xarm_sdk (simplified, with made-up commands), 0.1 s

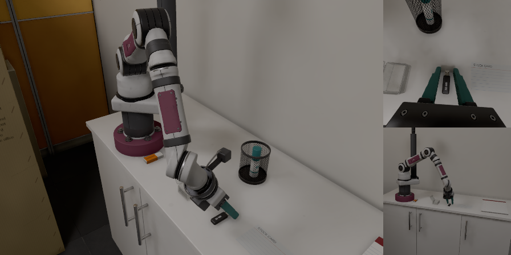R 281 312 18, -40 40 -83, 70 71 1, 31. Camera 841 306 588, -85 -13 -52, -15 99 0
arm.set_servo_cartesian([280.6, 312.4, 17.7, 179.6, -34.1, 135.5])
arm.set_gripper_position(334)

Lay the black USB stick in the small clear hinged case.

arm.set_servo_cartesian([280.7, 312.3, 17.9, 179.6, -34.1, 135.0])
arm.set_gripper_position(89)
